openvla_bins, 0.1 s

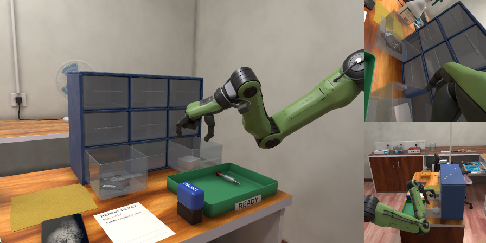R 34 45 755, -17 83 54, -98 -19 -2, 45, tips 14 6 121, 15 88 122, 6 44 74, -10 40 66. Camera 280, 4 -99 -16

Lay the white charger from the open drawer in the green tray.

128 128 128 128 128 128 121 128 128 128 128 128 128 128 128 128 128 128 128
